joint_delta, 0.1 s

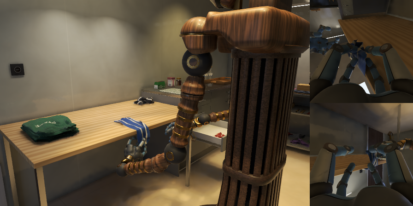R joints -83 -51 40 120 -1 -19 -11, 542 -130 724, 69 55 -47, -18 76 62, 70, tips 0 -44 179, 45 0 179, 0 45 179, -45 0 179. L joints 19 6 -10 59 -68 82 17, 638 73 707, 41 -88 26, 72 13 -68, 39, tips 0 29 179, 30 0 179, 0 -30 179, -31 0 179. Torso joints 308. Base. Camera -447 1040 1319, 68 -70 -22, -72 -70 0

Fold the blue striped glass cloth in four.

R500500500500500500500501t500500500i500500500m500499500r500500500 L500500500500500500500462t500479489i470500483m500528484r529500484 B500500500
